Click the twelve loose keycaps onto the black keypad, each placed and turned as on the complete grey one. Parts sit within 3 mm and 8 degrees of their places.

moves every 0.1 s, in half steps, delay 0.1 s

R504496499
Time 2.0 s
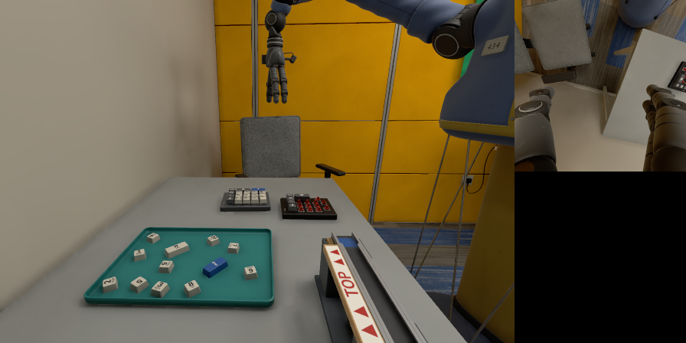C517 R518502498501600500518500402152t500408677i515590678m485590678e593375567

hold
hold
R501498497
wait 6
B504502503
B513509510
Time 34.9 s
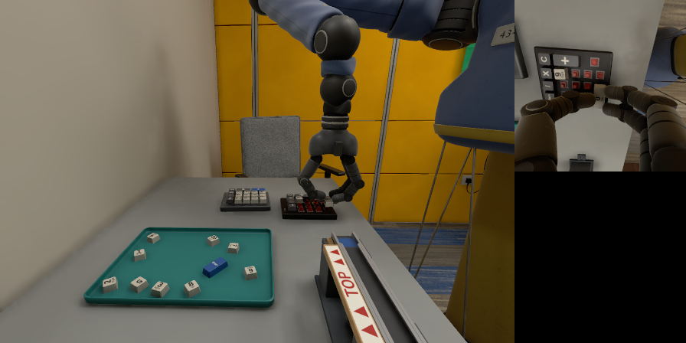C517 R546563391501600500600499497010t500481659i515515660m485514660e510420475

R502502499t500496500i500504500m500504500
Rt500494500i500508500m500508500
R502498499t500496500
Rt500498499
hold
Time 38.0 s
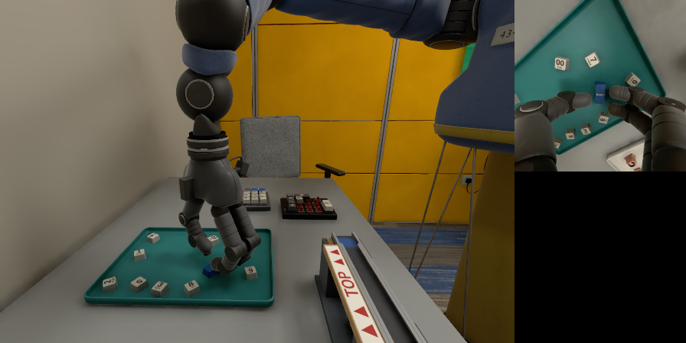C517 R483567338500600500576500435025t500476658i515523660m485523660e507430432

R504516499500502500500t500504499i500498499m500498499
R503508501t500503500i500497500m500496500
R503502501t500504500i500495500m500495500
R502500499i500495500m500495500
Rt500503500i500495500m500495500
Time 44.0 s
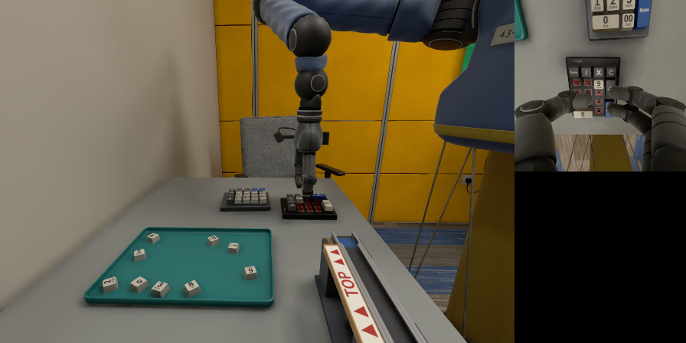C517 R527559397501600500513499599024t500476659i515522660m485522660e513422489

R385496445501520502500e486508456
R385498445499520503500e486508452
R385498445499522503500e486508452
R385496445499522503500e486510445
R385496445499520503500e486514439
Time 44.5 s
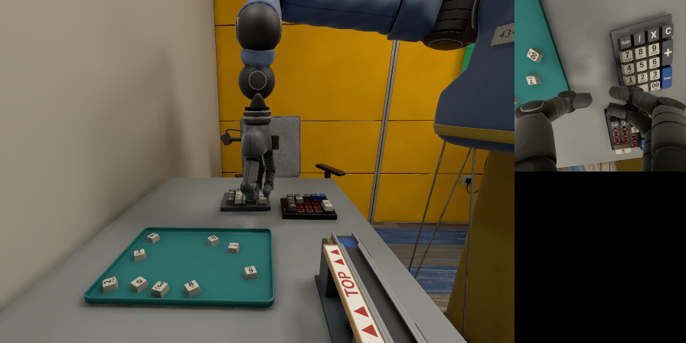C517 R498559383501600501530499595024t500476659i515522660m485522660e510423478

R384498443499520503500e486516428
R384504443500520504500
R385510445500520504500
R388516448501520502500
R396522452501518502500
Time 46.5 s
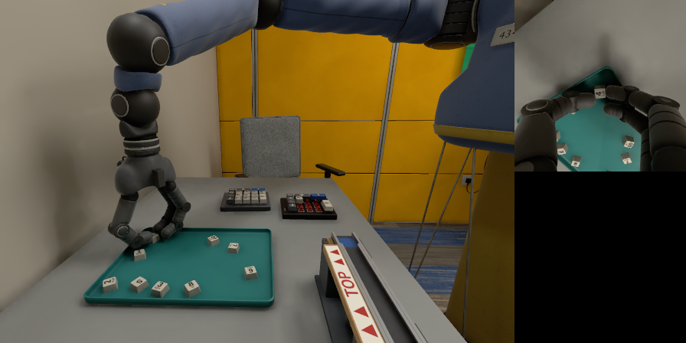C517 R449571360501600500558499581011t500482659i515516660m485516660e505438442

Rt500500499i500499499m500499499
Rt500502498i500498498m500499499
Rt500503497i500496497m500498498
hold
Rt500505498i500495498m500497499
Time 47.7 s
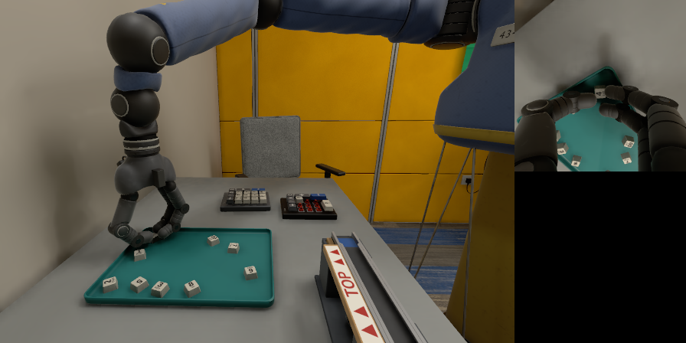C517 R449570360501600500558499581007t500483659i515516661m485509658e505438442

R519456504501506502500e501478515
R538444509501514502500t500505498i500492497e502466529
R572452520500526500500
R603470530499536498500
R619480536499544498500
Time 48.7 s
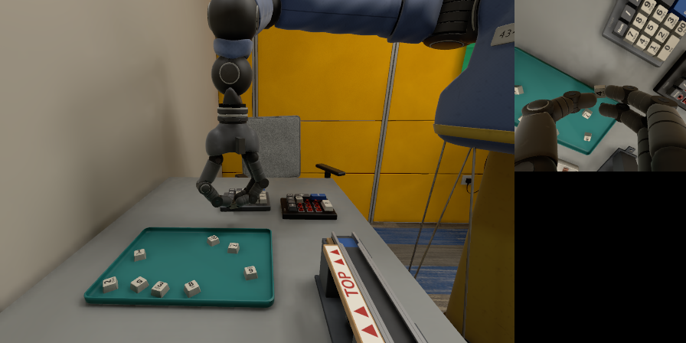C517 R492557373499600500593501538006t500483659i515516661m485509658e507431471

R627502536501546497500e506520545
R627504536501546497500e506510538
R622508535500546496500e506484517
R616512531500542496500e504486511
R588514523501532497500e501504508
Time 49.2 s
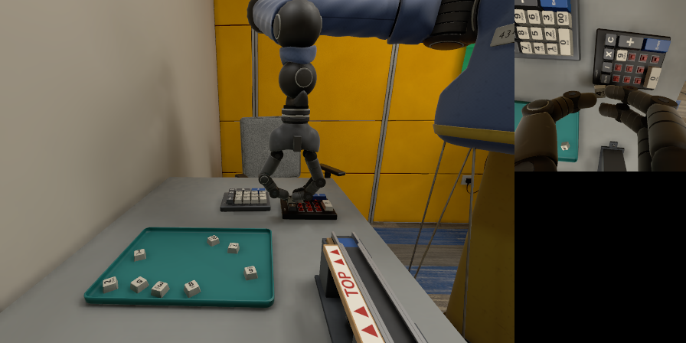C517 R524558383499600500600501497007t500483659i515515661m485509658e509432481

R557516515501520497500
R526510507501510497500
hold
hold
hold
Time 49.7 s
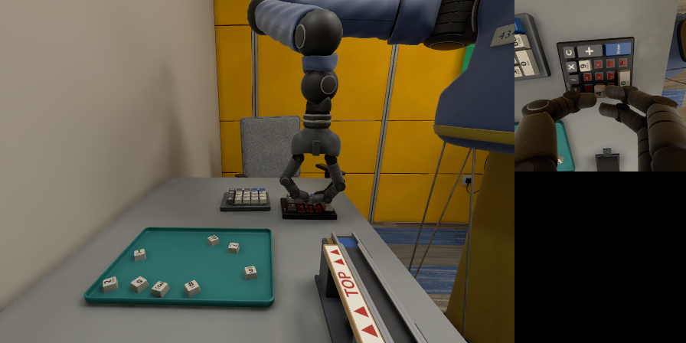C517 R534561386500600501599500483007t500483659i515515661m485509658e509433481

R503502497500498500500
R503508497500496500500t500503498i500495497
R503512497t500501499i500498499
R502512499t500499500i500501500m500501500
R502508499t500498500i500502500m500502500
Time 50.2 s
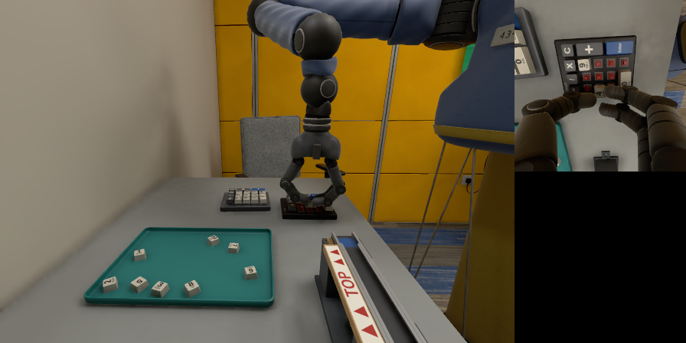C517 R534564386501600501599499485007t500483659i515515661m485509658e509435480

R502502499t500496500i500504500m500504500
Rt500493500i500508500m500512501
R502498499i500506499
Rt500497499m500509501
Ri500501499
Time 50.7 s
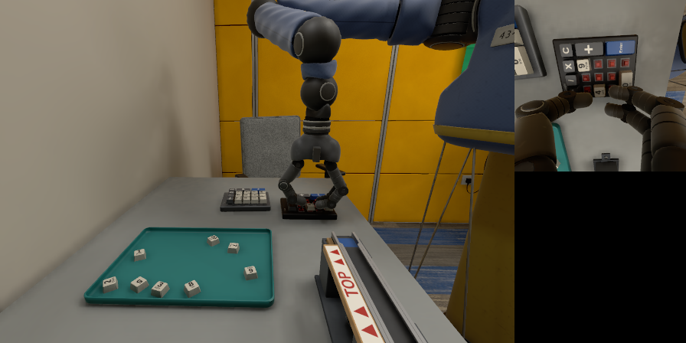C517 R534565386501600501599500485022t500476659i515522661m485519659e509436480

Rm500502501
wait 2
R504490499
R503484497
R496478489500498500500
R486476475500496500500
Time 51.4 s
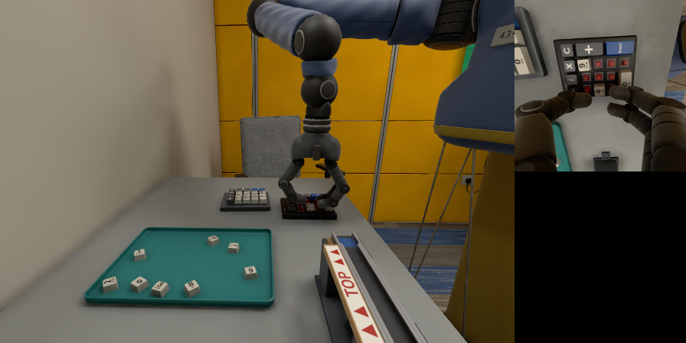C517 R534563386500600500599500485024t500476658i515523660m485522660e509435480

R469476447500492500500e493484460
R451480420500488500500e489484436
R441486405500484500500e488488423
R437490402501484502500
R437488402499484503500
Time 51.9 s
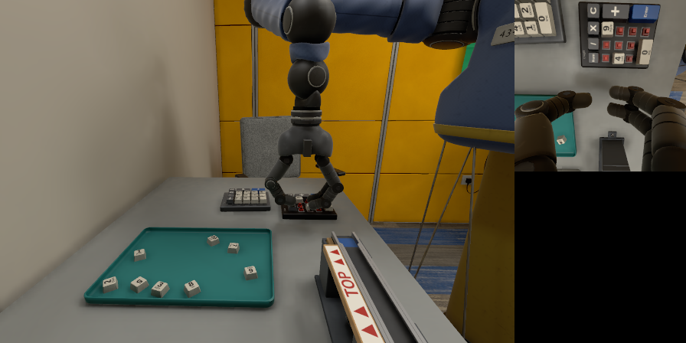C517 R524559370501600501600499494024t500476658i515523660m485522660e507430467

R437486402499484503500
R437490402499484503500e497496413
R437496402499486503500e500502408
R445522412499486503500e501516416
R455548427498488501500
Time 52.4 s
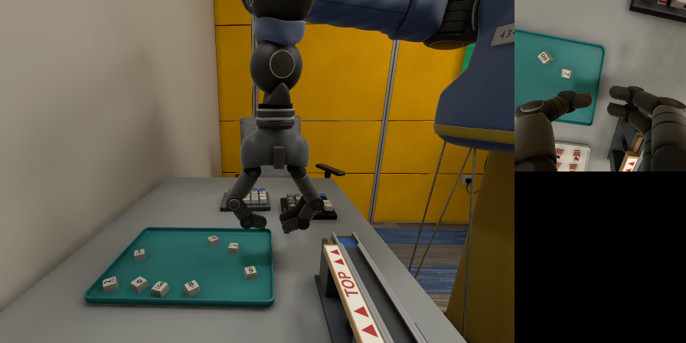C517 R507557344501600501600499509024t500476658i515523660m485522660e506429443

R469550452499492503500
R481534473499496503500
R494514489
R501502497
hold
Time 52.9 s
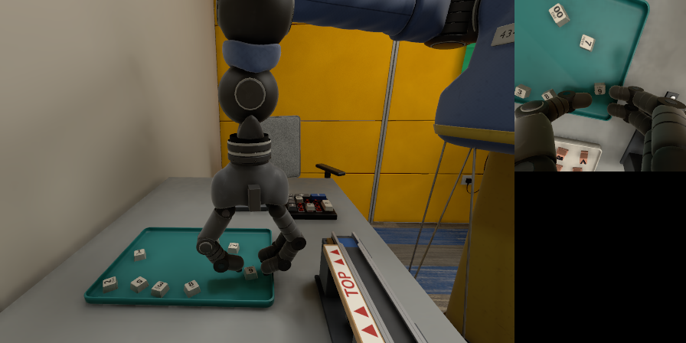C517 R499567332501600501599499515024t500476658i515523660m485522660e506436430

hold
R504508499t500501500
R504516500500498500500t500503499i500498499m500498499
R503516501t500502500i500498500m500498500
R502508499t500501500
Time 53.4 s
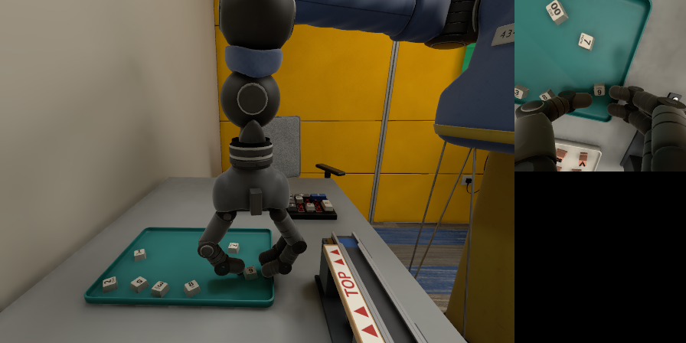C517 R499569332501600500599499516023t500477658i515522660m485522660e506437430

R502504499t500502500i500497500m500497500
Rt500504500i500495500m500495500
Rm500495500
Rt500504500i500495500m500495500
Rt500503500i500495500m500496500
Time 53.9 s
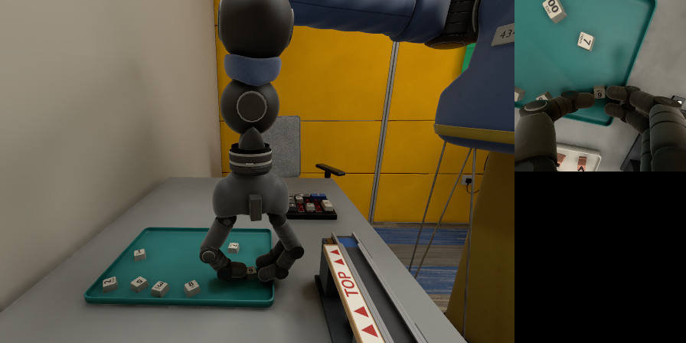C517 R499570332501600500599499516014t500481658i515517660m485517660e506438430

Rt500503500
Rt500499500i500499500m500500499
Rt500501498i500498498m500499499
Rt500503497i500497497m500498498
Ri500497498
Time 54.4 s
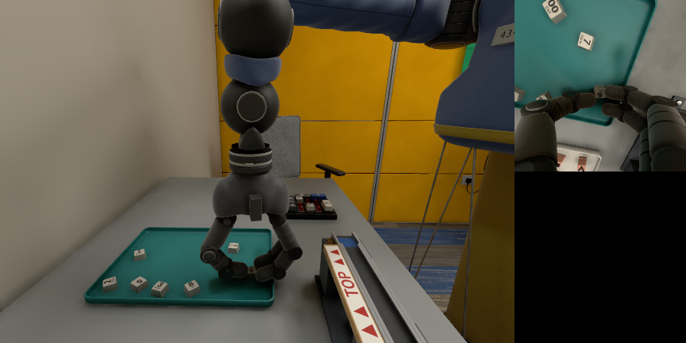C517 R499570332501600500599499516010t500482658i515515660m485513659e506438430

Rt500505498i500496498m500497499
hold
Ri500495498
Ri500494498
R504496499
R504490499m500499500
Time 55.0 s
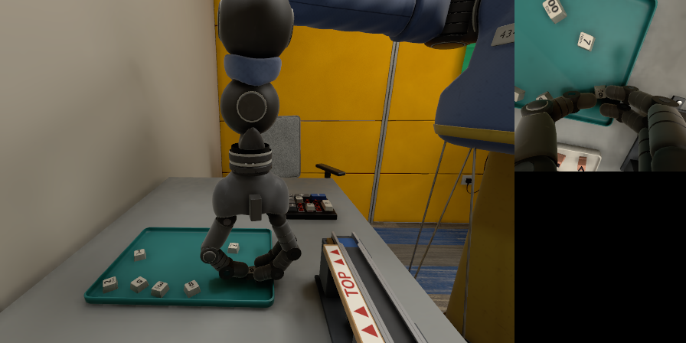C517 R499570332501600500599499516008t500483658i515516660m485510658e506438430

R503480501
R505472507501506502500
R513468518500516500500
R526452540500534500500
R534440562500550500500i500493496e497478572
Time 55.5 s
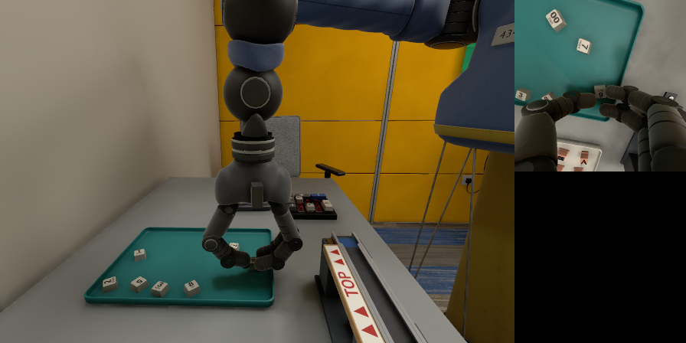C517 R500565334500600500599500511007t500483658i515516661m485509658e506436433

R544454582500566500500e498486591
R551478596500578500500
R555494601501584497500
R553498602501584497500e505514599
R553502602501584497500e511484592
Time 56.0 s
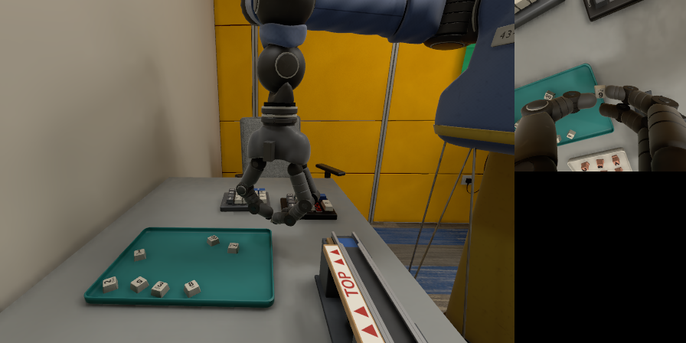C517 R511556356499600500587500451007t500483658i515516661m485509658e505434458

R556502603501586497500e515486591
R558502602501586497500e518506598
R556502603501584497500e521518601
R553510600502580499500e523524600
R548516589502574499500e523524590
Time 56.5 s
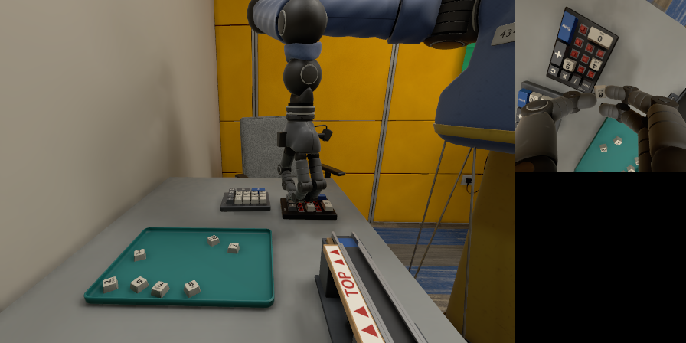C517 R525557384500600500527500404007t500483658i515516661m485509658e509433483

R537518565502556499500e519524568
R523514538502534499500e513516544
R512508515502516499500
hold
hold
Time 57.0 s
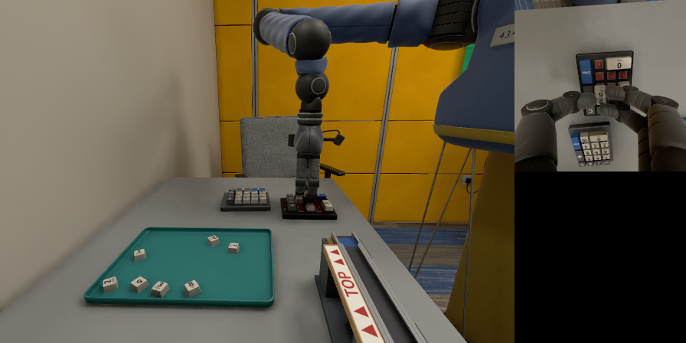C517 R533561399500600500484500401007t500483658i515516661m485509658e513438497

hold
R503502501499498498500
R501508502499496498500t500503499i500494497
R500512500t500501500i500498499
R501510497t500499500i500501500m500501500
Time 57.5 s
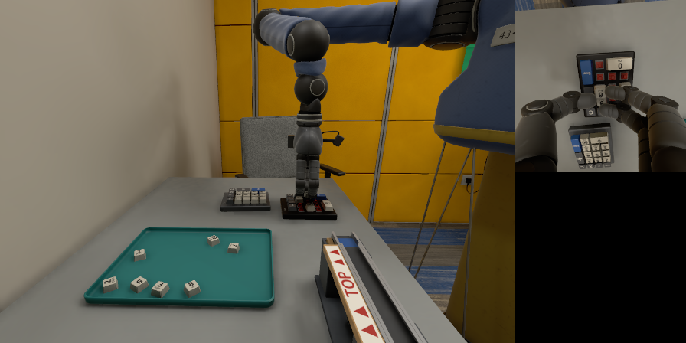C517 R533562400501600500485500401007t500483658i515516661m485509658e514439498

R503506497t500498500i500503500m500502500
R504502499t500496499i500504500m500504500
Rt500493500i500507500m500511501
Rt500495500i500505500m500511502
hold
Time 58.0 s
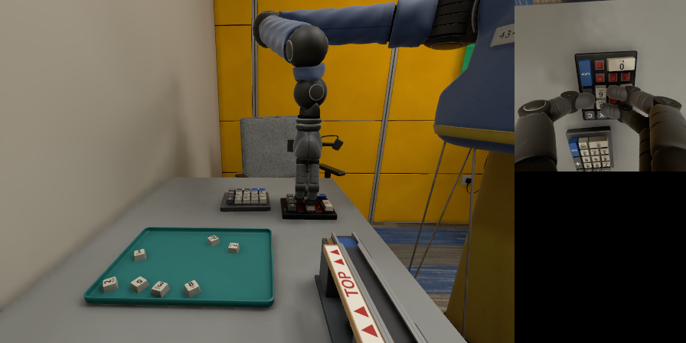C517 R533564399501600500485500401015t500479658i515520661m485513658e513440497

hold
hold
hold
R502492499m500501500
R501484497
R489478489501498502500
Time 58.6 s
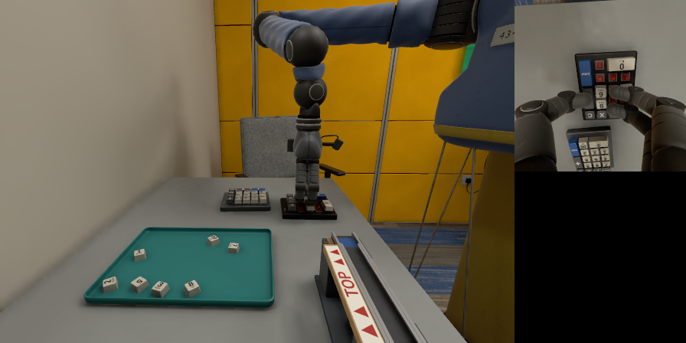C517 R533564399501600500485500401024t500476658i515523661m485522660e513440497

R471476479501494502500
R438478461500490500500e493482475
R411484446500488500500e488484462
R397492436500484500500e484492446
R394496433500484500500e483498442
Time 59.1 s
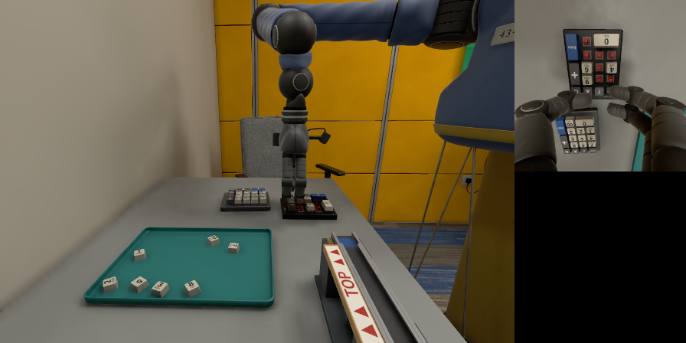C517 R520559392501600500492500400024t500476658i515523661m485522660e512436491

R394496433499484503500e483498434
R394496433499484503500e484500429
R394496433499484503500e484504425
R392496434499484503500e486500424
R392498434500482504500e488500417
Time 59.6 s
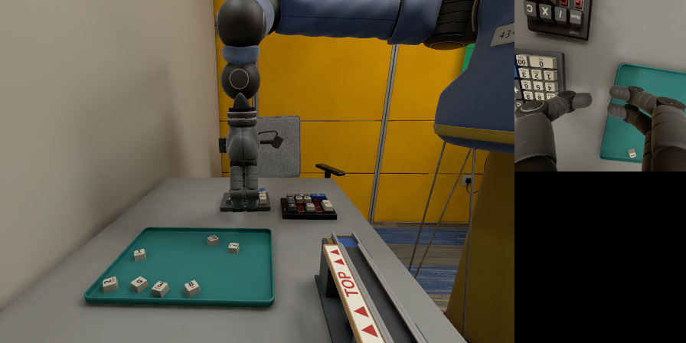C517 R491559374502600500507500400024t500476658i515523661m485522660e507435473

R392498434500482504500e490506410
R394502433499484503500e492512405
R394508435499484503500e495514397
R397516436500484504500
R402522439500486504500
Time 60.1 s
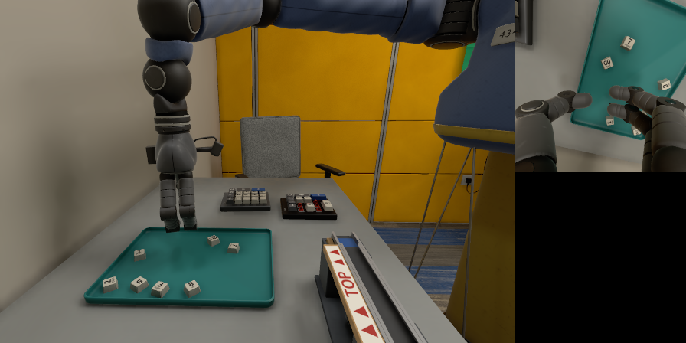C517 R462561356502600500522500403024t500476658i515523661m485522660e505435448

R427526455501490504500
R455524472501492504500
R482514487
hold
hold
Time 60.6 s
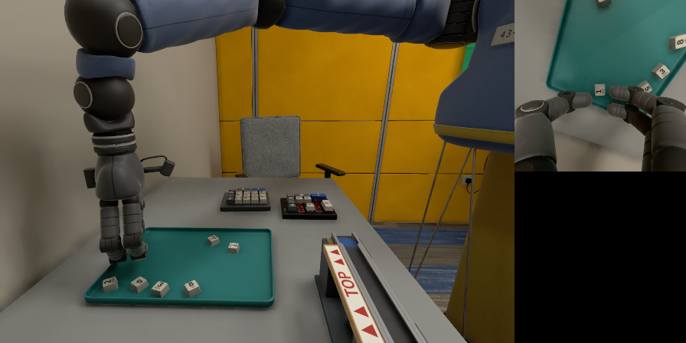C517 R445567346501600501531500405024t500476658i515523661m485522660e506441428

hold
R501508497i500499499
R501518497t500502499i500498499m500499500
R502518499t500502500m500498500
R502510499m500499500
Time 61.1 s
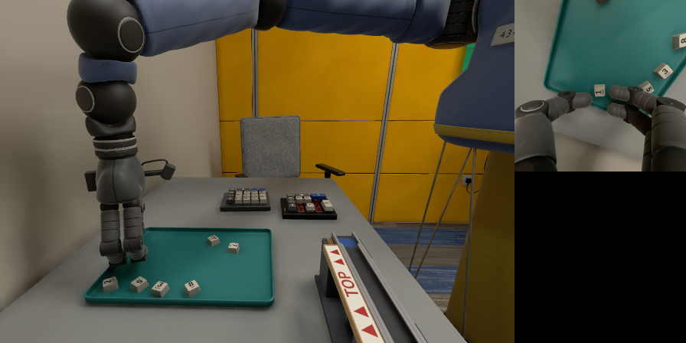C517 R445569346500600501531500405023t500476658i515522660m485522660e506443427

R503504501t500502500i500497500m500497500
Rt500504500i500495500m500496500
Rm500496500
Rt500504500i500495500m500496500
Rt500503500i500495500m500496500
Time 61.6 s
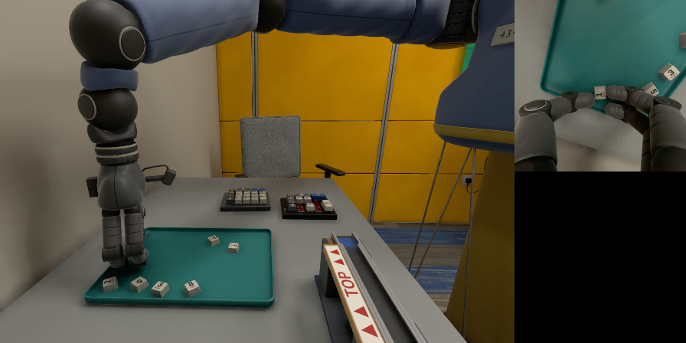C517 R445571346500600501531500405015t500481658i515517660m485518660e506444427

Rt500503500m500496500
Rt500499500i500499500m500501500
Rt500501498i500498498m500500499
Rt500503498i500497498m500499499
Rt500504498
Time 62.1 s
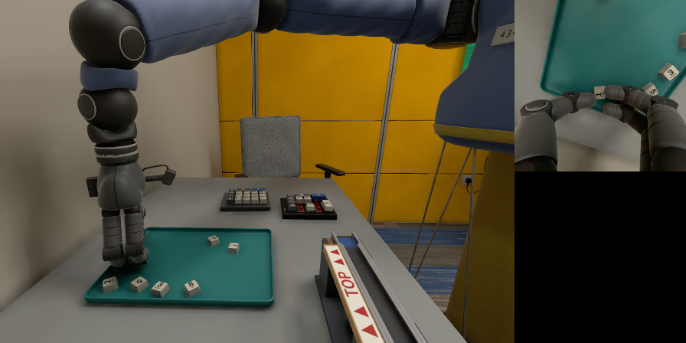C517 R445571346500600501531500405011t500482658i515515660m485515659e506444427

Rt500505498i500496498m500497499
Ri500495498
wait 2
R504488499i500494498m500499500
R506478500
R517458504498496501500e499472515
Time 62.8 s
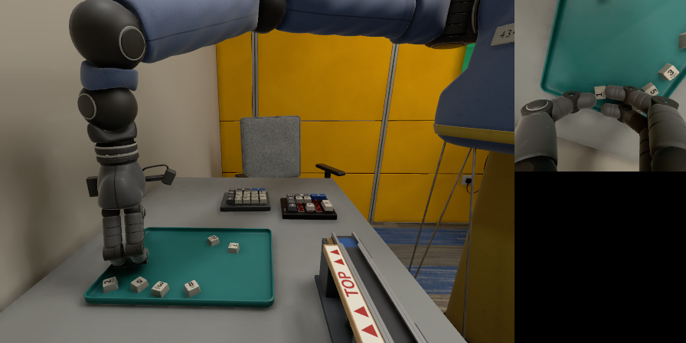C517 R445570346500600501531500405009t500483658i515516660m485512658e506444428

R537446514500488500500
R569450530500478500500
R598468540500468500500
R614478547499462498500
R620482547501462497500e503470576
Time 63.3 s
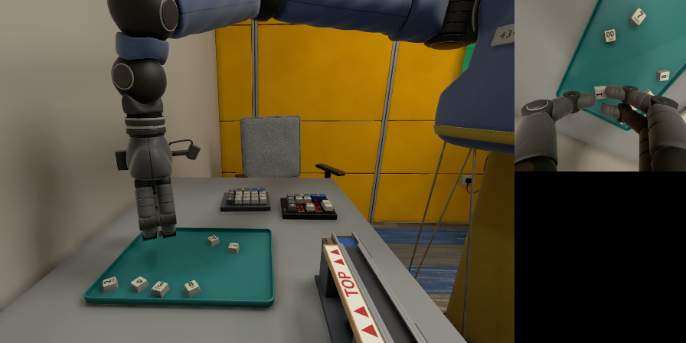C517 R461559353499600500548500412008t500483658i515516661m485512658e505431447

R623488548501460497500e505474571
R622494546501460497500e506480562
R621500548501460497500e507488557
R621500548501460497500i500493496m500499500e507492553
R621498548501460497500e508490550
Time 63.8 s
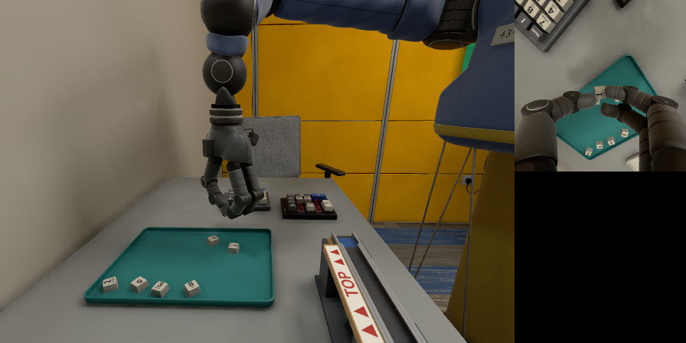C517 R489557365499600500574501433008t500483658i515516661m485512658e507425462

R623498548501460497500e508494544
R623500548501460497500e507496542
R621504548501462497500e506502534
R618508547501462497500e505506530
R611512544501464497500e503510525
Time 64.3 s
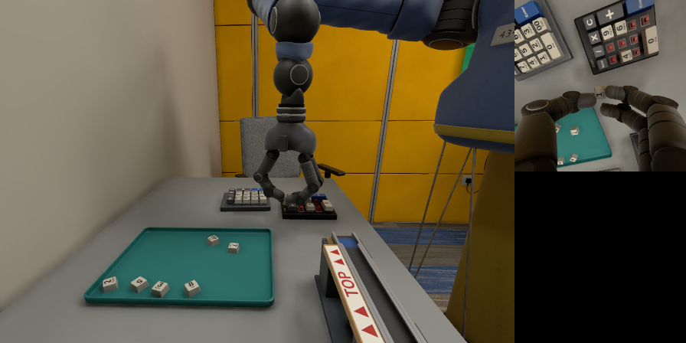C517 R521558378499600499593501463008t500483658i515516661m485511658e509423474

R583514533501472497500e501512515
R552514519501484497500
R526510507501492497500
hold
hold
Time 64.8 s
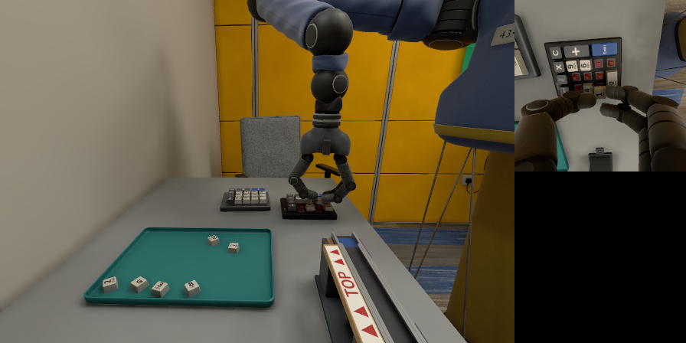C517 R539561386500600499599500484008t500483658i515516661m485511658e509425476

hold
R502500499
R501504502502502499500t500504499i500494497
R501510502t500501500i500498499
R502512499t500499500i500501500m500501500
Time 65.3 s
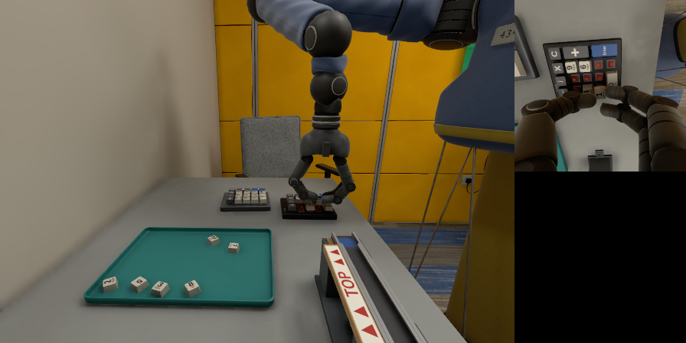C517 R539562386501600500599499483008t500483659i515516661m485511658e509425476

R504508499t500497499i500502500m500502500
R504502499t500496499i500504500m500504500
Rt500494500i500507500m500510501
hold
Rm500507501
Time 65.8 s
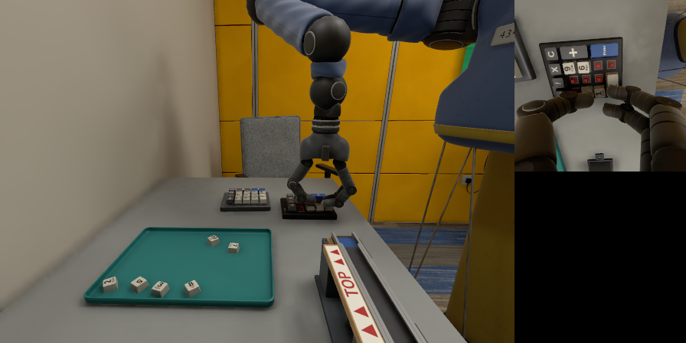C517 R539564386501600500599499483018t500478658i515520661m485517659e509427476

Rm500504501
hold
Ri500500499
hold
R502492499
R501484497
R488478492500506500500
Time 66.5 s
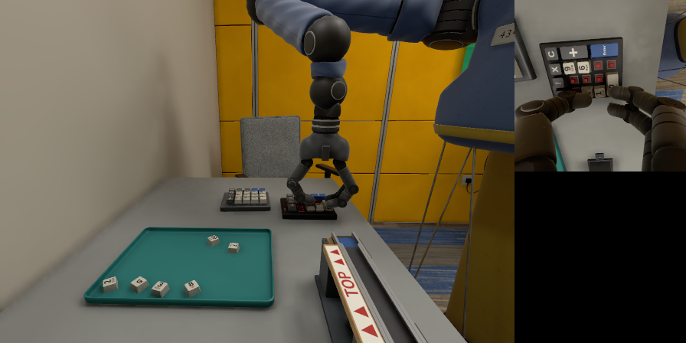C517 R539563386501600500599499483024t500476659i515523660m485522660e509426476

R473476485500512500500
R442482471500524500500e500490496
R414486460501532502500e498492484
R401492452501538502500e495502481
R398496451500540500500e494510472
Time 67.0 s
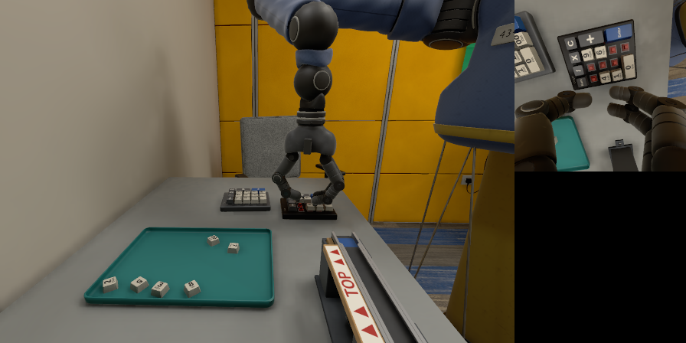C517 R527559381501600500595499468024t500476659i515523660m485522660e509423474

R395496450501540502500e492512467
R396498452499540503500e492516462
R396504452499540503500e491520460
R396508452499540503500e491526452
R399516453499540503500e490532446
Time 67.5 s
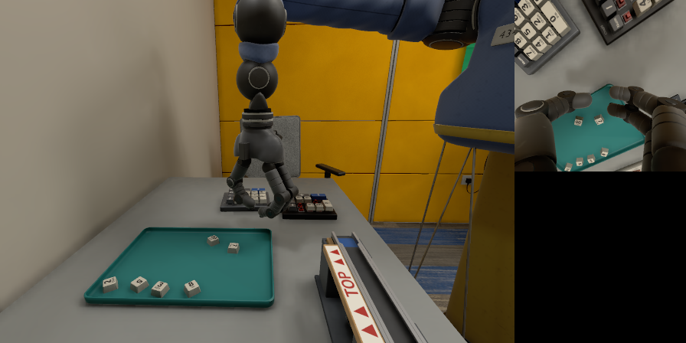C517 R499560368502600500576499435024t500476659i515523660m485522660e507426464

R408522454499538503500
R432526466501528504500
R458524479501516504500
R484514491499508503500
R497502497
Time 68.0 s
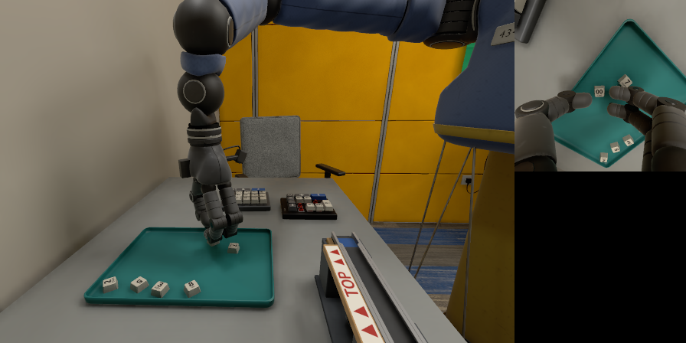C517 R478566357502600501555500417024t500476659i515523660m485522660e505434451

R502498499499500503500
hold
R504500499
R504508499t500502499i500499500m500499500
R504514500501502502500t500502500i500498500m500498500
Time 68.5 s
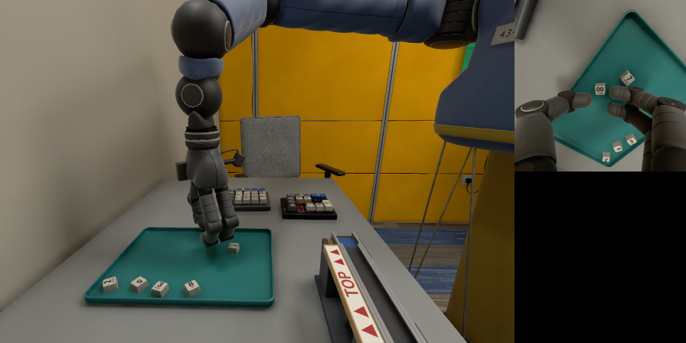C517 R477567357500600500554500416024t500476659i515523660m485522660e505434451

R503514501i500499500m500499500
R502510499t500502500i500497500m500497500
R502504499t500504500i500495500m500495500
hold
Rt500504500i500495500m500495500
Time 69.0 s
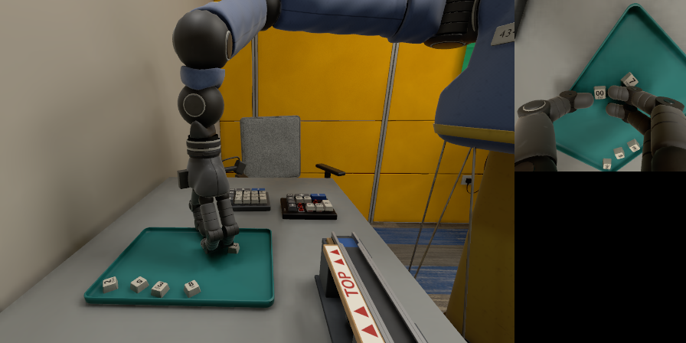C517 R477570357500600500553500415018t500479658i515520660m485519660e505437451

Rt500503500i500495500m500495500
Rt500503500
Rt500499500i500500501m500501500
Rt500501499i500499499m500500499
Rt500502498i500497498m500499499
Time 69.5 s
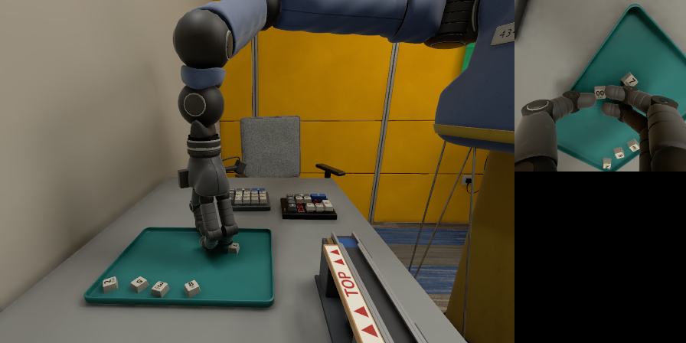C517 R477570357500600500553500415010t500482659i515515660m485513660e505437451

Rt500505498i500495498m500496499
Rt500505498
hold
Ri500494498m500498500
hold
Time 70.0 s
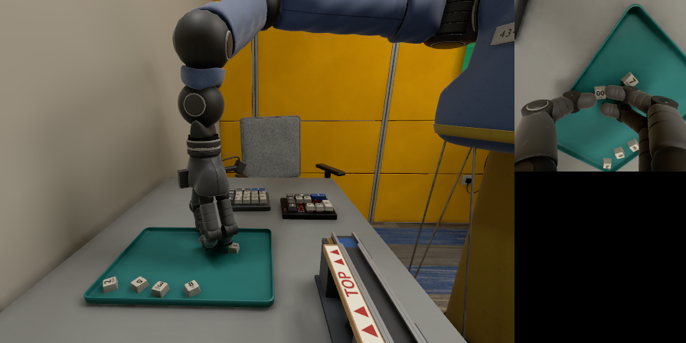C517 R477570357500600500553500415008t500483659i515516661m485511659e505437451

Ri500493497
hold
R502490499
R504478500500498500500
R515458507500488500500e503472514
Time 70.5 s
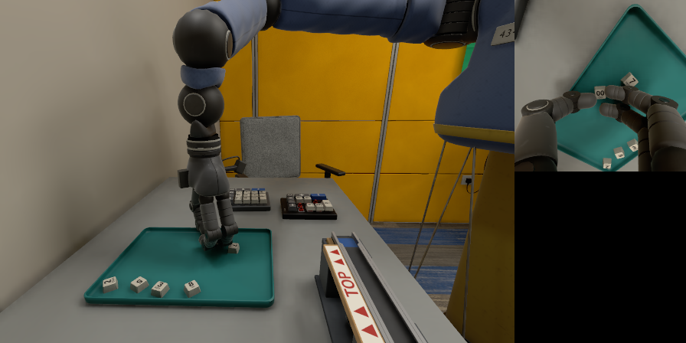C517 R477570357500600500553500415007t500483659i515516661m485510659e505436451

R532446516500472500500e505460519
R561452531500444500500e508454538
R586468547502418499500e509458548
R598478555502404499500e512458553
R603482557501400497500e513460553
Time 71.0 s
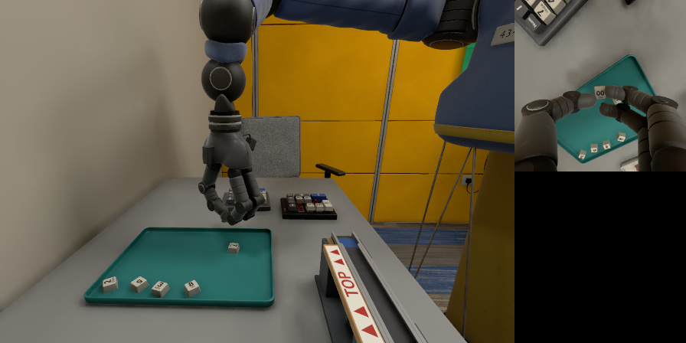C517 R489560364499600500582501442007t500483659i515516661m485509659e507425460

R605490557501400497500e513466546
R605496557502400499500e513472544
R605498557502400499500e512478543
R605498559501400497500e513480540
R605500557501400497500e508514555
